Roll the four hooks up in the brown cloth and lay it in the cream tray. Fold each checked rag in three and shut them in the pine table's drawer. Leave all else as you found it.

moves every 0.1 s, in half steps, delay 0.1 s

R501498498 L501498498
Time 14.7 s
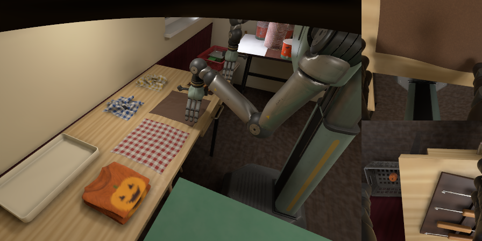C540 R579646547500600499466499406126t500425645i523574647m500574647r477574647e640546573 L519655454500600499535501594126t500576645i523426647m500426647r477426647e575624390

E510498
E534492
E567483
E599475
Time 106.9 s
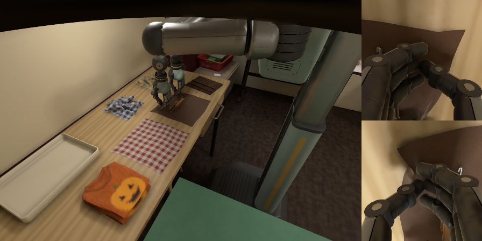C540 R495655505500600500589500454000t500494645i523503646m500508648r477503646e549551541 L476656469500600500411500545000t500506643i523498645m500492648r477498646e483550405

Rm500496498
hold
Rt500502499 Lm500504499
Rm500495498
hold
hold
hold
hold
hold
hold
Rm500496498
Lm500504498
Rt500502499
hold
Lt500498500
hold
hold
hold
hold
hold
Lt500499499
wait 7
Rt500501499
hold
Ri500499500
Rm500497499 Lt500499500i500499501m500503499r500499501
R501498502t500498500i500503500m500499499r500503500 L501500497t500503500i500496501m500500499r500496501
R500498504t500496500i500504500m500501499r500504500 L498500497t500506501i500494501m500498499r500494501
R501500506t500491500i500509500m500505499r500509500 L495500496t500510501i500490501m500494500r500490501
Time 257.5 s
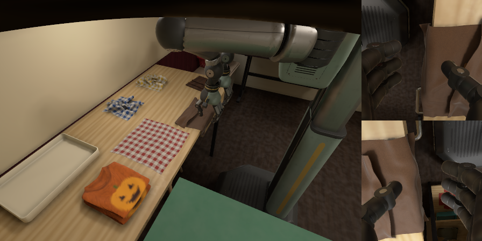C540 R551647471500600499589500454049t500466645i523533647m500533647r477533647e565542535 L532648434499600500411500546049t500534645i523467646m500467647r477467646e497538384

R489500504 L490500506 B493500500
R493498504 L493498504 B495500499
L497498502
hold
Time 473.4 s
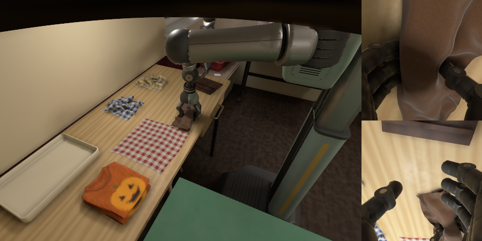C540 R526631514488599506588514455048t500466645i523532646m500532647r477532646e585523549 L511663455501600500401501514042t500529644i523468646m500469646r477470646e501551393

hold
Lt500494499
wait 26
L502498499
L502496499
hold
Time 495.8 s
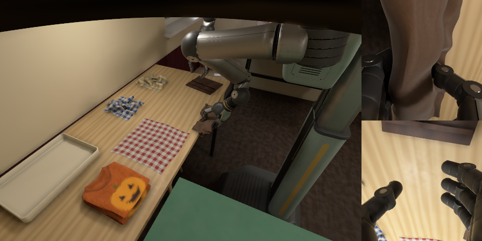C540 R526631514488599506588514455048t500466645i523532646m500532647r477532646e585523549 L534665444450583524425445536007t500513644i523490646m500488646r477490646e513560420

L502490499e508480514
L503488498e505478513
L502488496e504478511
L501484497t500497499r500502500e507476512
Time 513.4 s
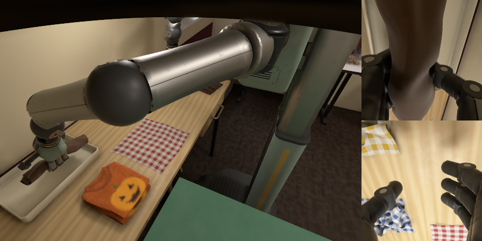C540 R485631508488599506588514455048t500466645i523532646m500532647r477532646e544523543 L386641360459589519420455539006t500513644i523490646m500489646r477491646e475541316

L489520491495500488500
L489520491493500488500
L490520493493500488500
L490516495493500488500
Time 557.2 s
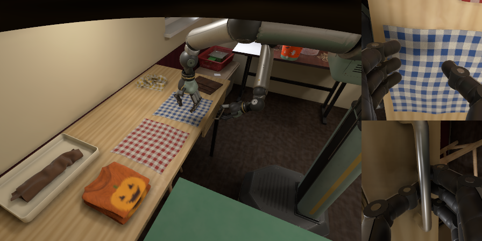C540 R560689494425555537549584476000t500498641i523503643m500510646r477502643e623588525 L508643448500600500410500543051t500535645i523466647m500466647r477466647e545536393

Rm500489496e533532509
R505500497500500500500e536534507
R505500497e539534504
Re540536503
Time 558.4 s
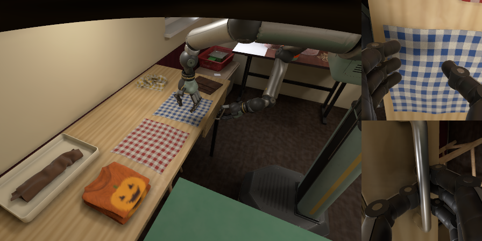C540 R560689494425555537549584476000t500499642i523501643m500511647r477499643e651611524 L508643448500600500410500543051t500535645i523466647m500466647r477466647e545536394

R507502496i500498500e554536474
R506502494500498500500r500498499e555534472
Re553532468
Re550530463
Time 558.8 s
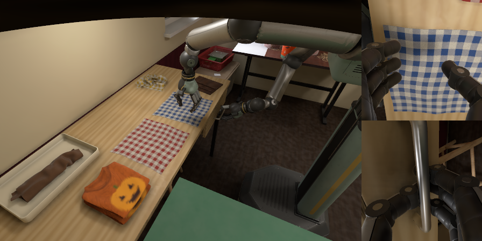C540 R560689494425555536549584476000t500499642i523499643m500511647r477498642e659616520 L508643448500600500410500543051t500535645i523466647m500466647r477466647e545536394

Re548528459
R509500495
R512500493
R514500492
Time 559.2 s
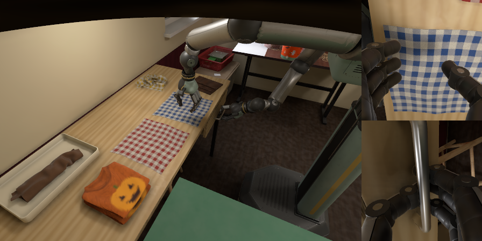C540 R561689494424555536549584476000t500499642i523499643m500511647r477498642e669621513 L508643448500600500410500543051t500535645i523466647m500466647r477466647e545536394

R517500490
R522500490
R525500488
R527500487
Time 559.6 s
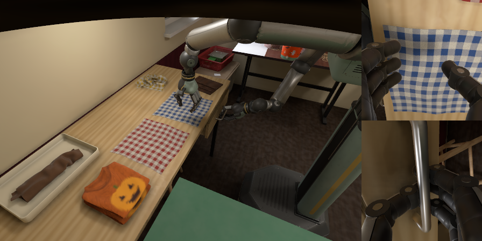C540 R564689492424554536549584476000t500499642i523499643m500511647r477498642e670622513 L508643448500600500410500543051t500535645i523466647m500466647r477466647e545536394

R529500486
R534500483
R539500480
R545500478i500499499
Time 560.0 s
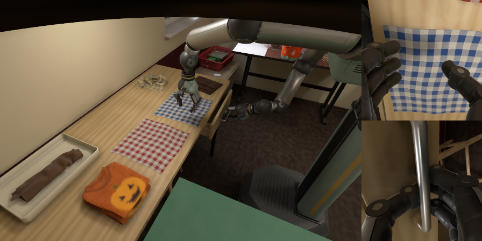C540 R570689489424554536549584476000t500499642i523499643m500511647r477498642e674622513 L508643448500600500410500543051t500535645i523466647m500466647r477466647e545536394

R547500478
R547500478
R546500477
R546500477
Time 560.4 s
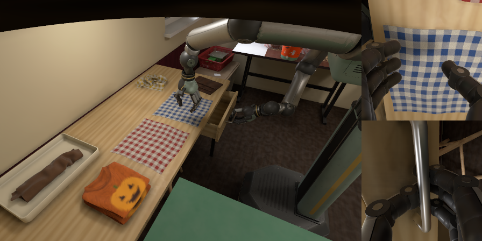C540 R578689485424554536549584476000t500499642i523499642m500511647r477498642e677623512 L508643448500600500410500543051t500535645i523466647m500466647r477466647e545536394

R544500480r500499500e527504487
R539500480
R534500483
R524500489
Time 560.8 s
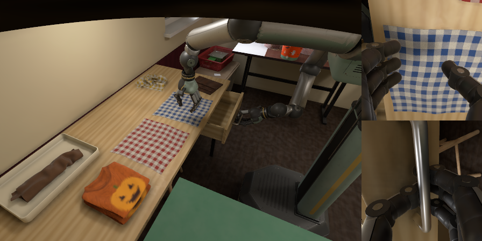C540 R586689482424554536549584477000t500499642i523499642m500511647r477498643e682624509 L508643448500600500410500543051t500535645i523466647m500466647r477466647e545536394

hold
hold
hold
R515500494m500486495
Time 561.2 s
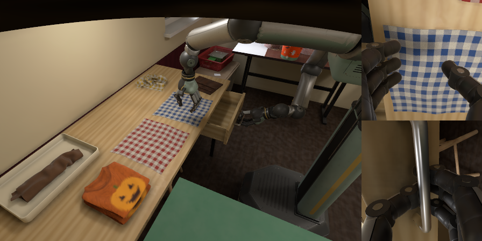C540 R588689481424554537549584477000t500499642i523499642m500511647r477498643e684624508 L508643448500600500410500543051t500535645i523466647m500466647r477466647e545536394

R525500488
R534500483
R540500482
R544500480e531502485
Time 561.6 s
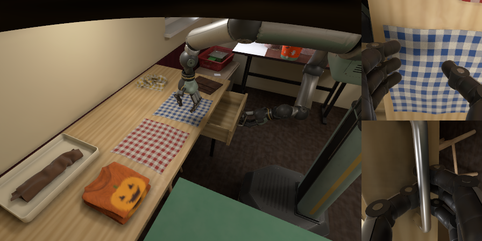C540 R592689479424554537549584477000t500499642i523499642m500511647r477498643e686624507 L508643448500600500410500543051t500535645i523466647m500466647r477466647e545536394

R546500479e543502479
R546500479500500500500e547502474
R546500477e549500473
R543500479e547498474
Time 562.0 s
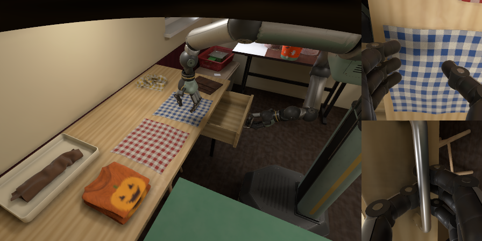C540 R601689474424554536549584476000t500499642i523499642m500511647r477498643e694625503 L508643448500600500410500543051t500535645i523466647m500466647r477466647e545536394

R540500482e545496475
R536500482e538496479
R531500485e528496485
R520500491e516496491
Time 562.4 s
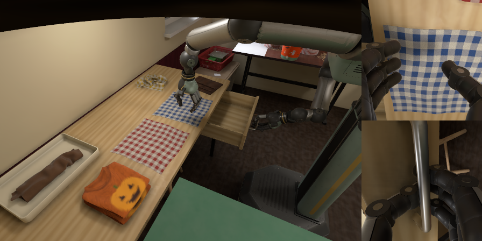C540 R608689471424554536549584477000t500499642i523499642m500511647r477498643e704624497 L508643448500600500410500543051t500535645i523466647m500466647r477466647e545536394

hold
hold
hold
R511500496
R517500493
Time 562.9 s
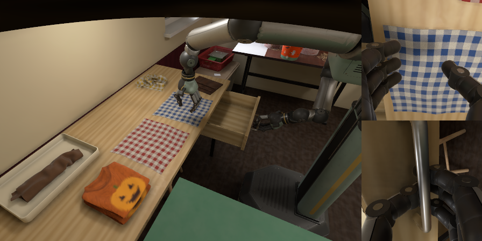C540 R609689470424554537549584477000t500499642i523499642m500511647r477498643e705624497 L508643448500600500410500543051t500535645i523466647m500466647r477466647e545536394

R518500492
R518500492e519496489
R518500492e524496486
R520500491e521496488
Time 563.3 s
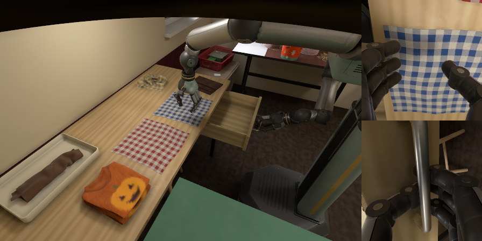C540 R611689469424554537549584477000t500499642i523499642m500511647r477498643e707623495 L508643448500600500410500543051t500535645i523466647m500466647r477466647e545536394

R518500492e514496492
R518500492
R518500492
R518500492
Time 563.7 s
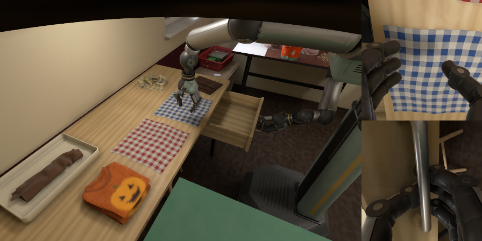C540 R614689468424554537549584477000t500499642i523499642m500511647r477498643e710623493 L508643448500600500410500543051t500535645i523466647m500466647r477466647e545536394

R518500492
R518500492
hold
hold
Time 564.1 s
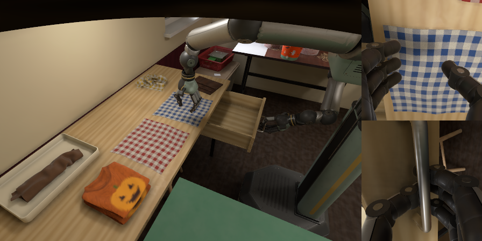C540 R617689466424554537549584477000t500499642i523499642m500511647r477498643e712622493 L508643448500600500410500543051t500535645i523466647m500466647r477466647e545536394

hold
R510500497
R515500494e514496492
R515500494e516496491
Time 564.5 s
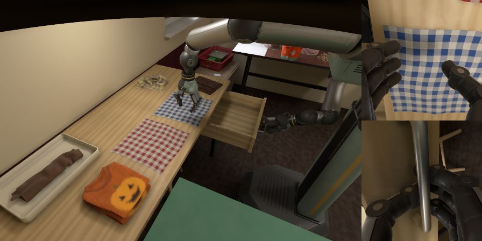C540 R618689466424554537549584477000t500499642i523499642m500511647r477498643e713622492 L508643448500600500410500543051t500535645i523466647m500466647r477466647e545536394

R511500496
hold
hold
R506500499
hold
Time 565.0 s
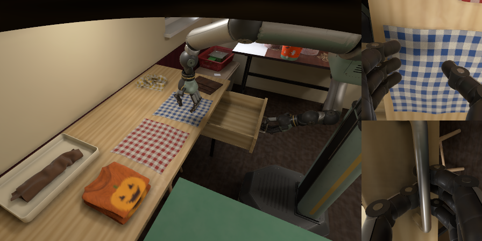C540 R619689466424554537549584477000t500499642i523499642m500511647r477498643e714622491 L508643448500600500410500543051t500535645i523466647m500466647r477466647e545536394

hold
Re507498496
Re520494487
R505500497e527490478
Ri500499500e520492482
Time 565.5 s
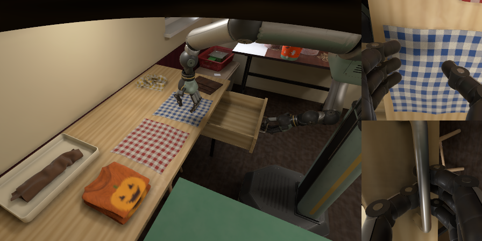C540 R619689466424554537549584477000t500499642i523499642m500511647r477498643e717621488 L508643448500600500410500543051t500535645i523466647m500466647r477466647e545536394

hold
hold
Rt500512493m500487495
Rt500510495i500501501m500488496r500501501e491502512
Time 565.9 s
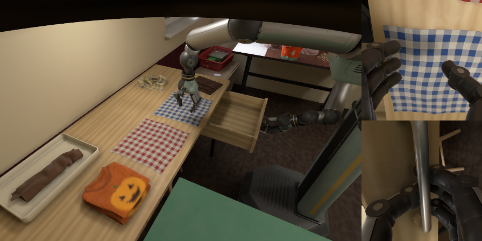C540 R619689466424554537549584477000t500499642i523499642m500511647r477498643e718620487 L508643448500600500410500543051t500535645i523466647m500466647r477466647e545536394

Rt500508496i500502501m500489496r500502501e479506521
R504500500t500506497m500491497e477508524
R504500500500498500500t500503499i500500499m500497499r500500499e482506526
R507498501500494500500t500500499i500499500m500499500e489502526
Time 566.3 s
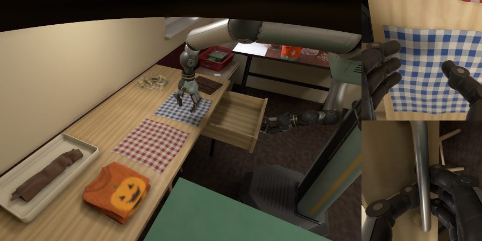C540 R619689466424554536549584477000t500498643i523500643m500511647r477500644e715621491 L508643448500600500410500543051t500535645i523466647m500466647r477466647e545536394

R508498502500494500500t500495500i500504501m500502499r500505501e492498527
R508500502500494500500t500495500i500505501m500502499e491498525
Rt500496500i500506501m500503499r500505501e483502523
Rt500495500i500506501m500504500r500505501e477504520
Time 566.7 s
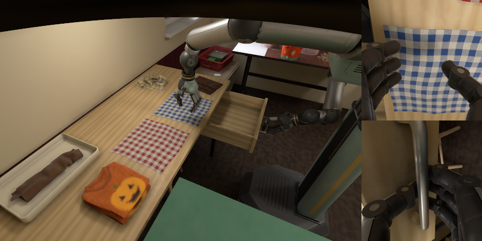C540 R620689466423554533550584479002t500493643i523504644m500513647r477504644e712622497 L508643448500600500410500543051t500535645i523466647m500466647r477466647e545536394

R500498500t500492501i500507502r500507501e473506517
R500498500500498500500t500494501e482504517
R503498501500496500500t500492501i500508501m500504499r500508501e499498514
R505498502500494500500t500495501i500505501m500502500e509494513
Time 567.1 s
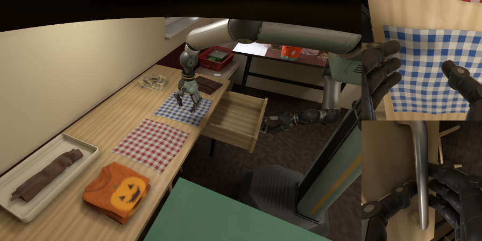C540 R620689466423555532551584479011t500487644i523510646m500516647r477510645e708622500 L508643448500600500410500543051t500535645i523466647m500466647r477466647e545536394

R508498502500492500500t500493501i500508501m500505500r500508501
R507498501500492500500t500496501i500504501m500502500r500504501
R507498501500494500500t500494500i500507500m500505500r500506501e509492513
R508498502501494502500t500497500i500503500m500503500r500503500e513490511
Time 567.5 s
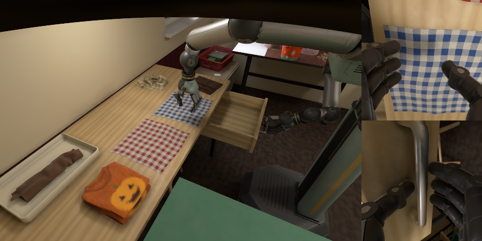C540 R621689466421555528552584482020t500481645i523517647m500520647r477517646e710621503 L508643448500600500410500543051t500535645i523466647m500466647r477466647e545536394

R510498501501492502500t500494500i500506500m500506500r500506500e510492515
R512496500499492498500t500497500i500502500m500502500r500502500
R518494499498490497500t500495500i500505500m500505500r500505500
R523492496498490497500t500497500i500503500m500502500r500502500
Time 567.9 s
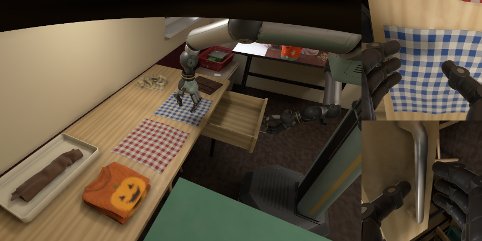C540 R624688466420556522554583485030t500476645i523522646m500524647r477522646e713618508 L508643448500600500410500543051t500535645i523466647m500466647r477466647e545536394

R529488495498490497500t500495500i500505500m500505500r500505500
R531486494500488496500t500497500i500503500m500502500r500503500
R528484496500488496500t500496500i500504500m500503500r500504500
R521480500495494498500
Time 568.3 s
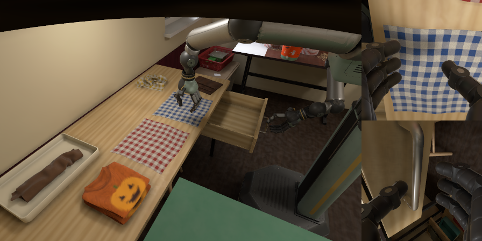C540 R629686465420558516557581489037t500473645i523526647m500528647r477526647e715616512 L508643448500600500410500543051t500535645i523466647m500466647r477466647e545536394

R515476503489504504500t500497500r500502500
R512466505486508508500i500502500r500502500
R513458507484510509500i500501500
R511452508484512509500t500499500i500501500r500502500
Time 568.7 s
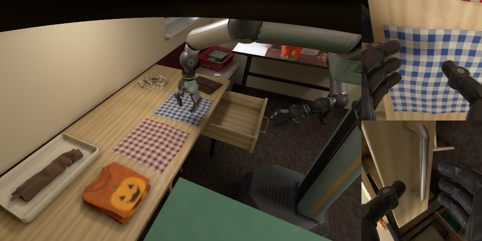C540 R632679466419557513554582481041t500470645i523529647m500529647r477528647e719612517 L508643448500600500410500543051t500535645i523466647m500466647r477466647e545536394

R511446508484512509500t500499500r500501500e527480508
R508444507484512509500t500499500i500501500m500501500r500501500e532476505
R509446509484512509500t500499500
R508454507485512510500t500498500i500501500r500501500
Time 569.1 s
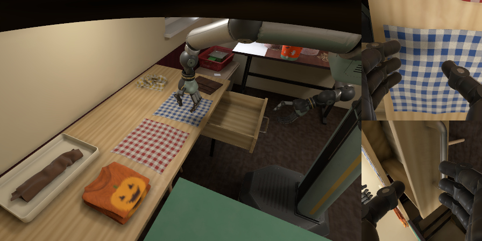C540 R634668468417554513547581466043t500469645i523529647m500529647r477529647e724607519 L508643448500600500410500543051t500535645i523466647m500466647r477466647e545536394

R507462505485512510500t500499500i500501500m500501500e527482499 L502500499
R506472503488508507500t500499500e528484493
hold
R502496499
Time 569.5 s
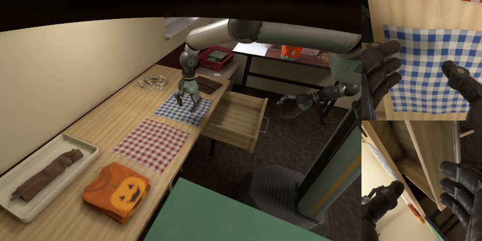C540 R636661469415551514540580455044t500468645i523530647m500530647r477530647e730603520 L508643448500600500410500543051t500535645i523466647m500466647r477466647e545536394

R500498500
hold
R489494504500502500500t500499500i500501500m500501500r500501500
R470486512500506500500
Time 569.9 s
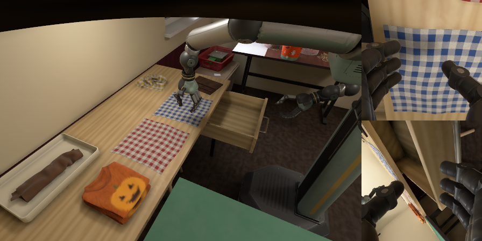C540 R635660469415550514540580455045t500468645i523530647m500530647r477530647e730603520 L508643448500600500410500543051t500535645i523466647m500466647r477466647e545536394

R449476519500506500500t500498500i500502500r500502500
R437470523500506500500t500499500i500501500m500501500r500501500
R427468529500508500500t500498500i500501500m500501500r500502500
R423468531500508500500t500499500i500501500r500501500
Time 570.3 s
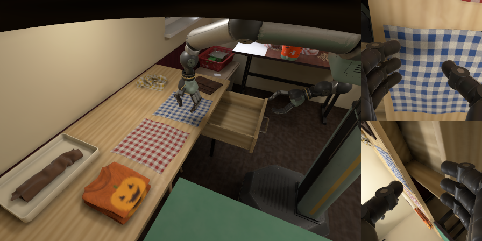C540 R624655474416550518538580453047t500467645i523531647m500531647r477531647e727606519 L508643448500600500410500543051t500535645i523466647m500466647r477466647e545536394

R421470530501506502500t500498500i500502500m500502500r500502500
R418472529501506502500r500501500e447530495
R417478528503506496500t500499500i500501500m500501500e439534493
R416484526503504489500
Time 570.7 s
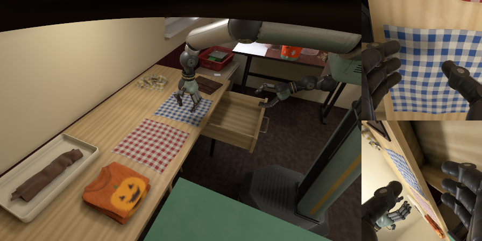C540 R606649481416550523535580452049t500466645i523533647m500533647r477533647e718612518 L508643448500600500410500543051t500535645i523466647m500466647r477466647e545536394

R411488522503502485500
R406486520503502485500
R403486519503502485500e397534475
R401488516502502483500e368518500
